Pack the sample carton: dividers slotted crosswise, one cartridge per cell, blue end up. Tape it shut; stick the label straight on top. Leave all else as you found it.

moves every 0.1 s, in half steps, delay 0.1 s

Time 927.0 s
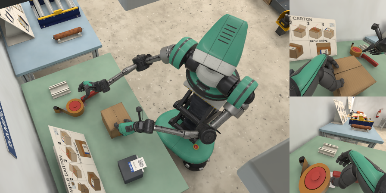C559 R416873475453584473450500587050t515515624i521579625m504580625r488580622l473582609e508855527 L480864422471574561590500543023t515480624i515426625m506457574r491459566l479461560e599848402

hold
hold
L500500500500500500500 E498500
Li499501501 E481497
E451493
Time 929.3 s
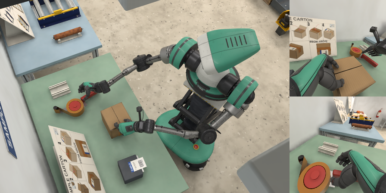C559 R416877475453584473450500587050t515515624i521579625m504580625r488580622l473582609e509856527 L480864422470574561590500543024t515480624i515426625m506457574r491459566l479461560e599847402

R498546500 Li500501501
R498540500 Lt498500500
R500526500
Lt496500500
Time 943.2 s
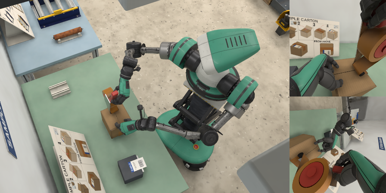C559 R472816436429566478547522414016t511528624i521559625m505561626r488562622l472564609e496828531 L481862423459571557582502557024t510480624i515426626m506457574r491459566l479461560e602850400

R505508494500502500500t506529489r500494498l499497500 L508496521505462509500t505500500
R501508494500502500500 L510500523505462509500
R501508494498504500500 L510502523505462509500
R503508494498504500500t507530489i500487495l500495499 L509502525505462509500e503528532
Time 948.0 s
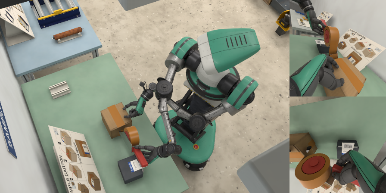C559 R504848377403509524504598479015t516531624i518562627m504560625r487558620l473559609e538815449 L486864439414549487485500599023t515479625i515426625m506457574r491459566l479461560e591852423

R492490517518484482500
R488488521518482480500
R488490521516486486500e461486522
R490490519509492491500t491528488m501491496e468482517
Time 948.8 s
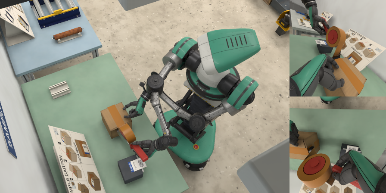C559 R502845382403521512520598491016t514529624i518561626m504559624r487558620l473559609e526811455 L486864439414549487485500599023t515480624i515428625m506457574r491459566l479461560e591852423

R493526507
R493530505504502502500 Lt493499499
R493532505m500493498 Li498500500
R493530505
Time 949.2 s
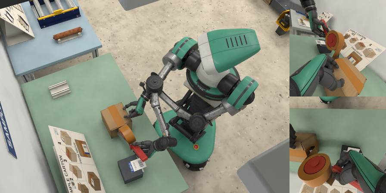C559 R502851382403521513520598491016t515529625i518561626m504559624r487558620l473559609e525814456 L486864439414549487485500599023t515480624i515427625m506457574r491459566l479461560e591852423

R493526505500502500500 Li498499500
R496498502490500495500
R498466498477500488500 Lt493498500
R496442504470500483500
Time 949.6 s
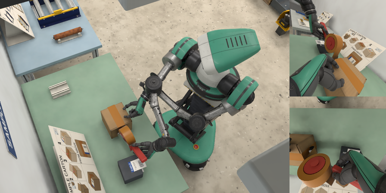C559 R501851382404526511524596484016t514529624i518561626m504559625r487558620l473559609e522815458 L486864439414549487485500599023t515480624i515427625m506457574r491459566l479461560e591852423

R491436513468500483500
R486434523466500482500
R485434525466502482500t496529488i502478491r501498500e443482560
R483434526468502483500 Lt493500499
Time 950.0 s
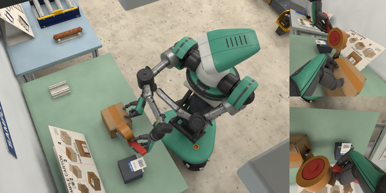C559 R500840385408539503535586464016t512529624i519561626m504560625r487559620l473559609e513812466 L486864439414549487485500599023t515479625i515426625m506457574r491459566l479461560e591852423

R485436525468500483500i500480492
R488444519468500481500t497531488i496487495r500496499 Li499501500
R491456513468500481500t499532488i496489496
R493464505466500482500t500531488i497486495 Lt493500499
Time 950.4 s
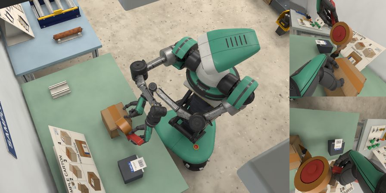C559 R498829389414551493546570445016t511528624i523559626m504560625r488560621l472560609e504811477 L486864439414549487485500599023t515479624i515426625m506457574r491459566l479461560e591852423

R498470502466500482500i498483494
R500472500468500481500e484528535
R498474500470500483500e487526531
R498484500481500490500 Lt492500500
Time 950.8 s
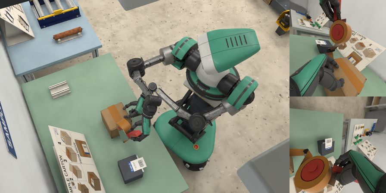C559 R498822389423559477555545430016t512529624i524560626m504560625r488560621l473559609e499816487 L486864439414549487485500599023t515480624i515427625m506457574r491459566l479461560e591852423

Rt500530488i497483493r500496498
R500498500500500500500
Rt501530488
hold
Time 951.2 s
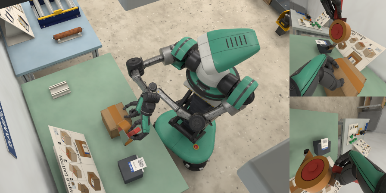C559 R498822389424560475556541428016t513529624i523560626m504560625r487559621l473559609e498817488 L486864439414549487485500599023t515479624i515427626m506457574r491459566l479461560e591853423

R492498501494510499500 L504504500
R479494506483524494500 L510486501e496484483
R469490511475536491500t501530488i497481493 L522468502e493470467
R466486515471540491500 L536456506e494466459
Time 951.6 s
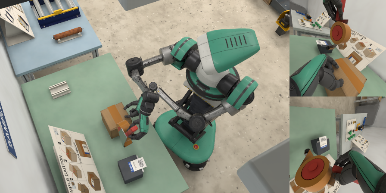C559 R495821390423560479549534419016t513529624i523560626m504560625r487559620l473559609e498818489 L487862439414550487485500599023t510479624i514427625m507457574r491459566l479461560e590852422

R466484517469540493500 L544460499510498503500t504501500i501500500e505476456
R468486519469540493500 L544468482525494511500t507500500e515484451
R466486521471540493500t501530489i499479492r501498499 L541476470537490514500e523496452
R468488521471540493500 L540484468537488514500e528512463
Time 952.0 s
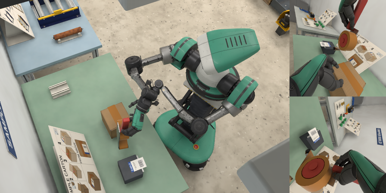C559 R488819394422562487525511404016t514529624i522561627m504560625r487558620l473559609e497820494 L495855438412547490482488598023t513480624i515427625m507457574r491459566l479461560e591846413

R467490523469540493500 L539490472533488511500e531522475
R467492525469540493500t502531488i496482493 L539492476527490507500e530524481
R469496529469540491500 L540494478524492504500e530522481
R469500529469540491500 L539496476522494502500e534528485
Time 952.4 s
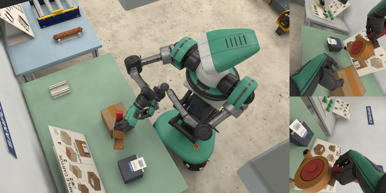C559 R481818398424565495497489401016t514528625i522560626m504559625r488559620l472559609e496823498 L503853432410543493476466591023t514479624i515427625m507457574r491459566l479461560e597850407

R469502529469538491500t503531488i499480492r500498500 L537494470522498500500e539536494
R469502531469538493500 L538492466522500500500e543536494
R466506535471538493500 L538492462520502500500e544528484
R468506537469538491500 L539488456518504500500e545518475
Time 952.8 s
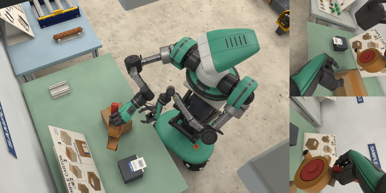C559 R474819405428569500470468410016t514528625i523560626m504559625r488559621l472559609e496827501 L511852426410543498475452584023t514479624i515427625m507457574r491459566l479461560e605856404

R466506539469538491500t504531488i497482493r500496499 L541484450518506500500e550512467
R464506540469538491500 L542480446516510502500
R461504544469538491500 L544478442512512501500
R461504546469538491500 L547476439508514503500
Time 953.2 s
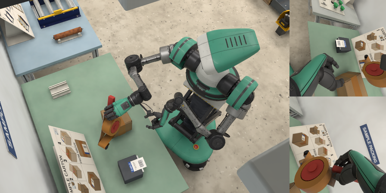C559 R465821414434575502443452433016t514528625i522560626m504559625r488558621l472559609e496832506 L520848415410542510481441578023t514479624i515427625m507457574r491459566l479461560e618860397

R459502550471538491500 L547472439502516502500e567496459
R454502552471538491500 L549472439498518502500e571490459
R452502555471538491500t505531488i498481492 L549470437496520502500e570486461
R450502555471538491500 L549472437492522499500e572486467
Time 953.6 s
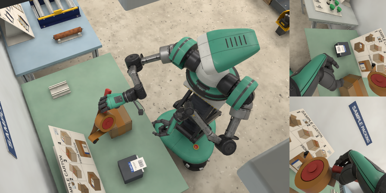C559 R458822423439579502427446458016t514528625i522560626m504559625r488558621l472559609e496834509 L528843404411541519490440580023t515479624i515427625m507457574r491459566l479461560e628859391

R450502559471538489500 L547472439488522499500e570482469
R448502559471538489500 L544470440486522499500e569476471
R446506559471536491500 L544472440484522498500
R443510560471536491500 L542472440482524498500
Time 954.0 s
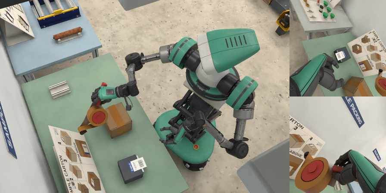C559 R446824436447585500415447494016t514528625i522560626m504559625r488558621l472559609e497836514 L539837390416544530503448585023t515479624i515427625m507457574r491459566l479461560e646854383

R443512560469536491500 L541474438480524498500
R442518558469538491500t506532488m500493497 L537474437480524498500
R440524556469538491500e502506516 L535476437480524498500
R440530556469536491500 L535478437480522500500
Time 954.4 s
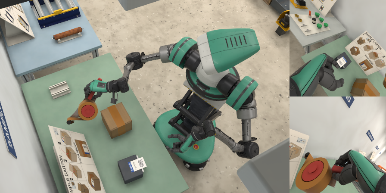C559 R435828446452587495414454522016t514528625i522560626m504559625r488558621l472559609e497837517 L546832380421549537516458589023t515479624i515427625m507457574r491459566l479461560e654850381

R442536556467536492500 L533478435478522500500
R446544555466536494500 L533478435478522502500
R450552553466536494500 L531480433478520502500
R454556556468536495500 L531484431476518503500
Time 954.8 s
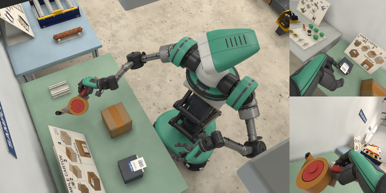C559 R423837457455588486421468552016t514528625i522560626m504559625r488558621l472559609e498840520 L552828366428555541530472591023t515479624i515427625m507457574r491459566l479461560e663846380

R462558556468538495500 L531486431476516503500
R470558557466538494500t507532488m501494498r500496498 L533488433476516503500
R482554558466538494500e512520521 L537488435474514503500
R494544560466538494500 L541488436471510505500e532486503
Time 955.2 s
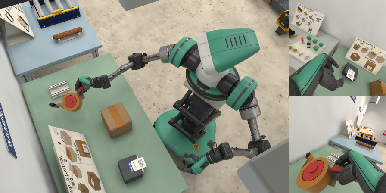C559 R416849468455586478437486576016t515528625i522560626m504559625r487558620l473559609e501845522 L559826352431561540542488590023t515479624i515427625m507457574r491459566l479461560e668843380

R501528550474532497500 L533490449477506504500e528488505
R503510526 L519494474
Ri498480492m500494498r501498500
R502498500498500500500 L500502500500500500500
